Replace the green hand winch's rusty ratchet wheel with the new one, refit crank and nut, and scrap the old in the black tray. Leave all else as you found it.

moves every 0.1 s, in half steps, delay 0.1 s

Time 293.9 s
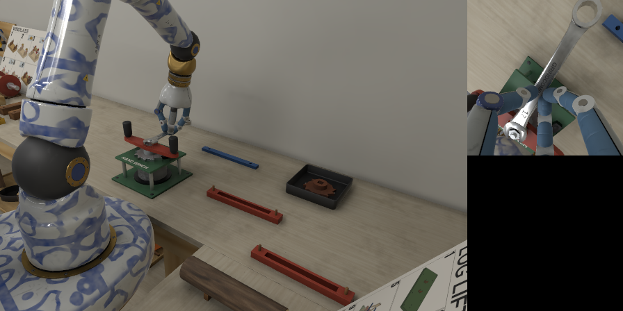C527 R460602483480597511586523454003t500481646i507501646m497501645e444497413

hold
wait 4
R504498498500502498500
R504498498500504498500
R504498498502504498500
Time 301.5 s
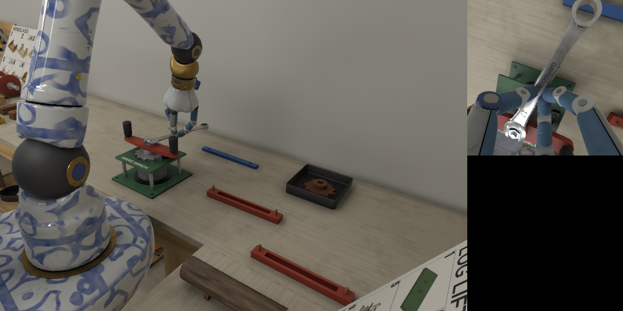C527 R466601478486597518564523427003t500480646i507501646m497500645e443495408

R515492522
R512488521
R510474517
R510460513
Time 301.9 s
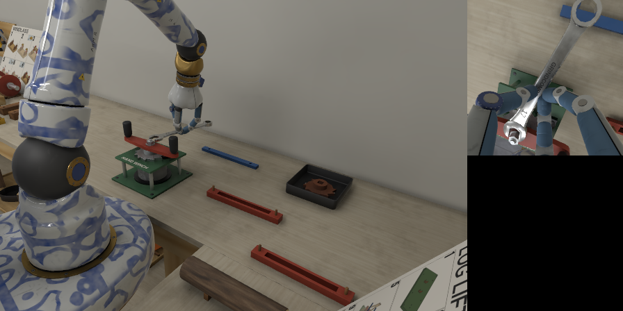C527 R469599482486597518564522427003t500480646i507501646m497500645e444496410

R509450509502494500500
R507452509500484500500
R509460511498470498500
R514470513498458498500
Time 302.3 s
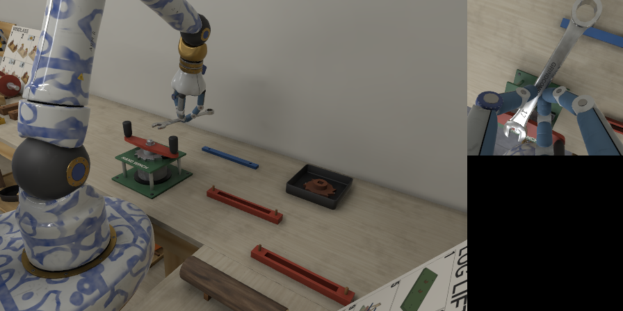C527 R471590484485597516570522432003t500480646i507501646m497500645e444496410

R516484512498448498500
R517498512500444498500
R516516512500442496500
R516528512500442496500
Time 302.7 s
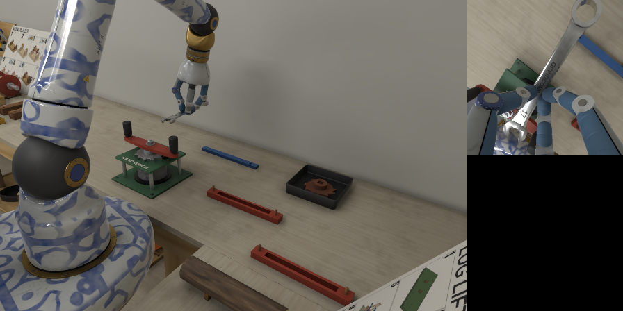C527 R474587487482598509590520462003t500480646i507501646m497500645e448499415

R516538512500442496500
R515544510500442496500
R515546510500442496500
R516546512500444496500
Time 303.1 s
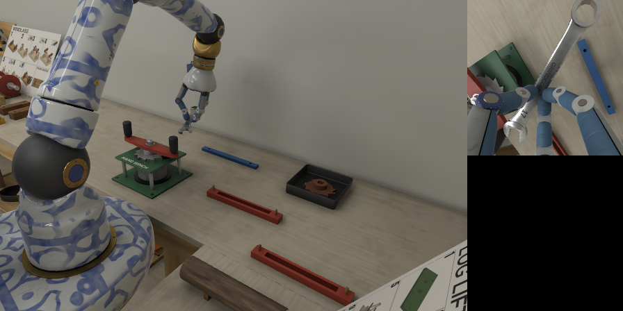C527 R477596489483598500598517503003t500480646i507501646m497500645e453505423

R516544512502444498500
R516544512502442498500
R515546510502442496500
R515546510502442496500
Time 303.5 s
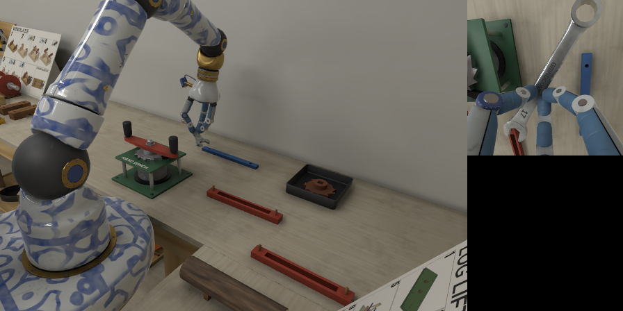C527 R480606492486599493589516543003t500480646i507501646m497500645e458512429

R513544511504444496500
R513542511504448498500
R511544509502458498500
R507544505502468498500
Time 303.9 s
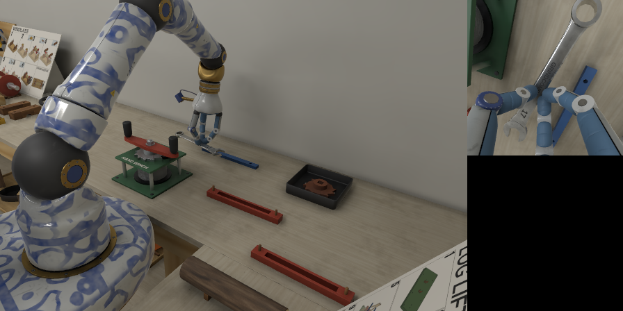C527 R484615494491599490566513574003t500480646i507501646m497500645e461518433

R504542504
R500536500502494500500
R500526500
R500516500500500500500
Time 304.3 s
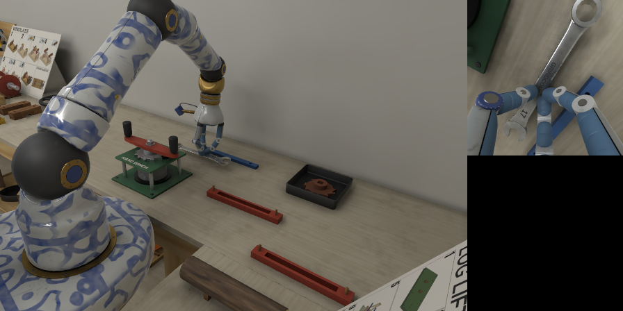C527 R484624494493599490557512581003t500480646i507501646m497500645e462521435

R500506500
hold
hold
hold
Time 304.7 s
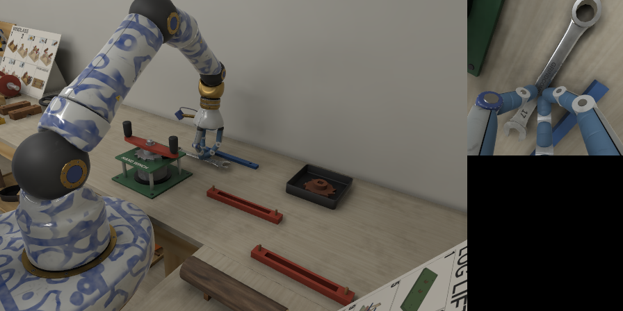C527 R484625494493599490557512581003t500480646i507501646m497500645e462521436

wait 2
R500502500
R500504500
R500506500
R500506500
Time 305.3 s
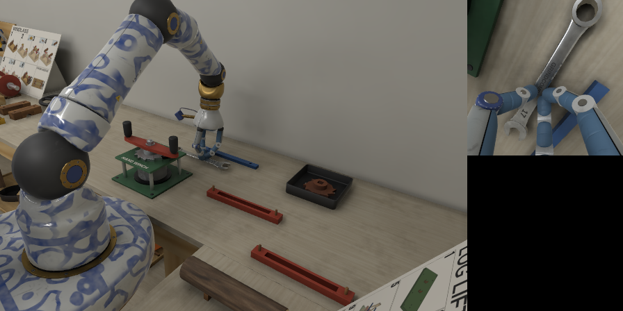C527 R484626494493599490557512581003t500480646i507501645m497500645e462522436

R500506500
R500498500
hold
hold
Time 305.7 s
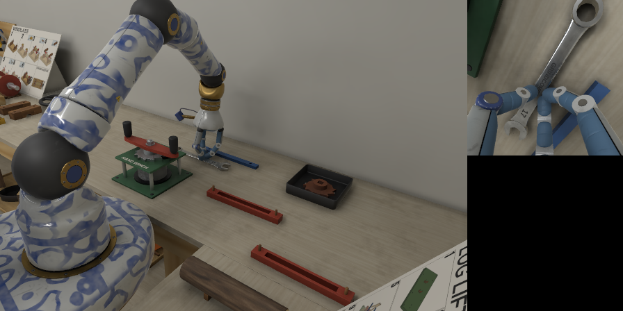C527 R484626494493599490557512581003t500481646i507501646m497501645e462522436

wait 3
Rt500520489i475489481m523488480
Rt500511494i488496490m510495490
Rt500499499i507507499m490507499
Rt500492500i517513501m482512501
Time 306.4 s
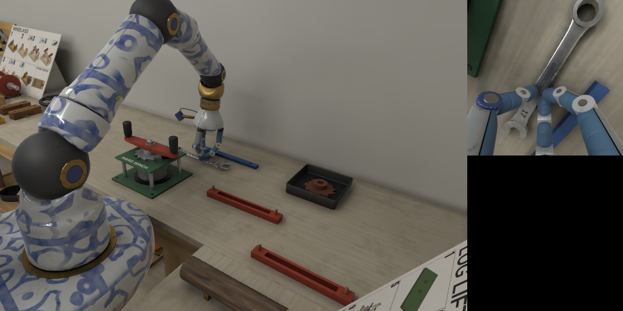C527 R484626494493599490557512581004t500481646i507501645m496501645e462522436

Rt500490501m481511502
Rt500492502
Rt500497501m493504501
hold
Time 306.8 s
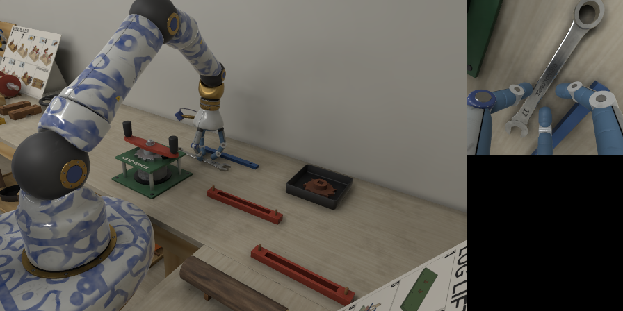C527 R484626494493599490557512581037t500472647i522513646m478513646e462522436

hold
Rt500501500
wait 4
R500492498
R500484498
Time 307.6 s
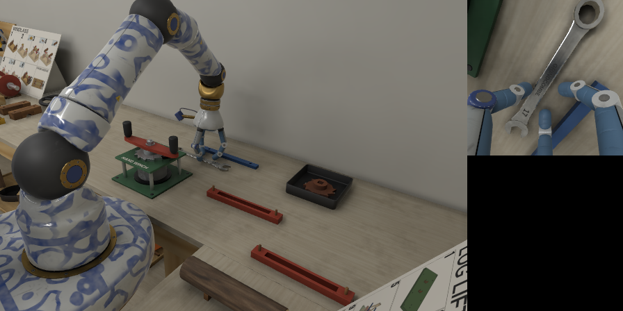C527 R484626494493599490557512581038t500473647i524514646m477514646e462522436

R500470500
R500458500
R497446492
R494440485502500498500t500497500i503501500m497502500
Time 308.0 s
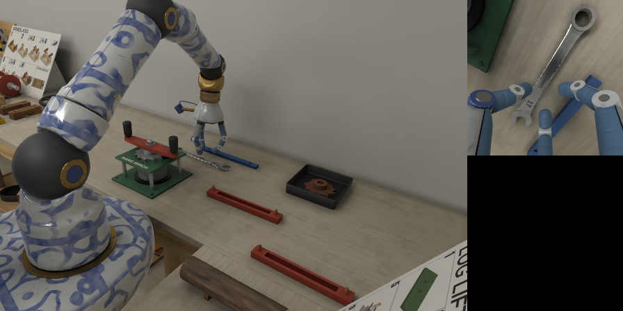C527 R484618494493599490557512581038t500473647i524514646m477514646e461518433

R489434475504500496500t500491500i507504500m492504500
R484430468506500495500t500486500i512507500m488507500
R484428464507500495500t500487500i511507500m489506500
R484428464507500495500
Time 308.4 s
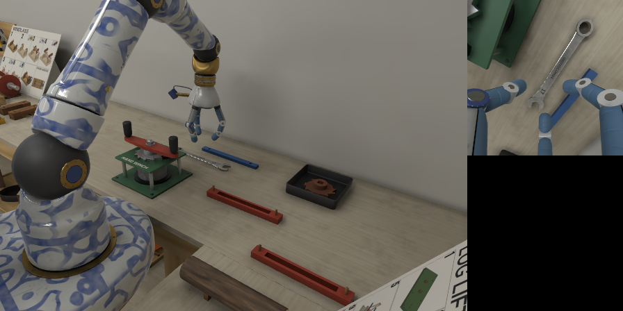C527 R481603488497600495558506582062t500460647i533519646m466519646e455506423

R484430466506500497500t500497500i504502500
R484436470504500498500
R489452477504500498500
R494470485
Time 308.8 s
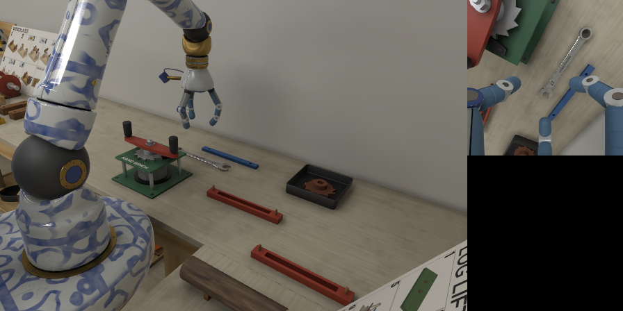C527 R478590482500600500558501582069t500457647i537521646m463521646e450498412

R497486492
hold
hold
hold
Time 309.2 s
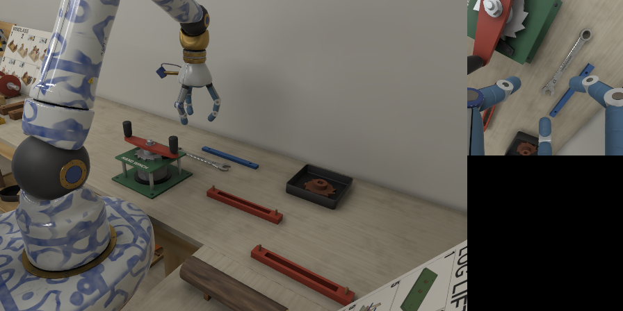C527 R478589481500600500558501582069t500457647i537521646m463521646e449497411

hold
hold
hold
hold
